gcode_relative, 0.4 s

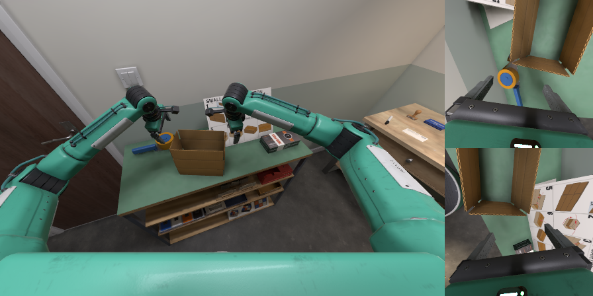R 644 -42 239, 31 -1 -95, 92 26 30, 110. L 652 264 234, 35 -1 -94, -93 9 -35, 110. Base. Head 0 48. Camera 135 1 689, 67 0 -75, 0 -100 0

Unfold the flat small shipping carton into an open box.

T1 G91 G1 X1.9 Y-3.9 Z-18.1 A5.1 B-2.6 C-13.3 S110.0
T2 G91 G1 X1.0 Y0.9 Z-12.4 A-1.0 B-0.5 C3.1 S110.0
